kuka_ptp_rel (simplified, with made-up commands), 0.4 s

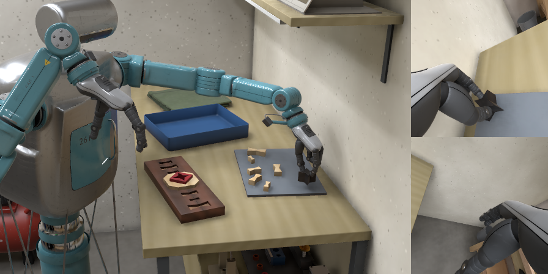R joints 98 60 -34 114 79 -115 42, 462 -329 1154, 0 0 -100, 100 0 0, 96, tips 15 -12 123, 21 106 124, 4 106 125. L joints 92 27 -77 45 83 -53 -8, 739 244 884, 2 -1 -100, -92 40 -2, 7, tips 16 -31 124, 16 -63 125, 7 -44 64. Torso joints 221. Base. Camera 1051 -1197 1588, -38 84 -38, 91 41 1

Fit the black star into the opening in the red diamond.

R: PTP_REL {A1 0.18, A2 -0.09, A3 0.01, A4 -0.13, A5 0.01, A6 -0.12, A7 -0.05}
L: PTP_REL {A1 0.98, A2 11.26, A3 -1.21, A4 25.39, A5 3.25, A6 -3.55, A7 1.02}
L: GRIP(0.0)
L: SET_middle({middle_x 0.0, middle_y -0.5, middle_z -1.0})
SET_torso({t1 -0.9})
